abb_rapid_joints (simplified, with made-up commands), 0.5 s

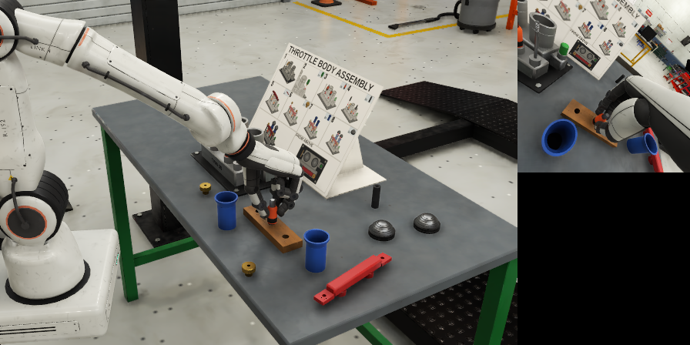R joints -1 -7 130 30 29 -62, 542 83 60, 4 1 -100, 90 42 4, 13, tips 21 48 176, 34 82 178, 9 83 177, -14 58 82, -30 59 74. Torso joints 360. Base. Camera 401 -1045 764, 9 87 -48, 99 -10 0
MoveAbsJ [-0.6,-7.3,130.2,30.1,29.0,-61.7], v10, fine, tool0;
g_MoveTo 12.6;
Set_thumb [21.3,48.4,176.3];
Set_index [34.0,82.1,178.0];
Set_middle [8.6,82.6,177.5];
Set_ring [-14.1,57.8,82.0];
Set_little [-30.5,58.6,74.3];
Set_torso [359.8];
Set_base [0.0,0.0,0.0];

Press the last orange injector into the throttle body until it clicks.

MoveAbsJ [-3.7,-14.7,125.1,10.6,39.1,-42.2], v200, fine, tool0;
g_MoveTo 0.5;
Set_thumb [22.3,59.5,173.2];
Set_index [32.9,75.0,176.0];
Set_middle [8.6,78.6,175.5];
Set_ring [-15.0,61.2,79.1];
Set_little [-30.3,59.2,72.1];
Set_base [0.1,0.1,0.0];
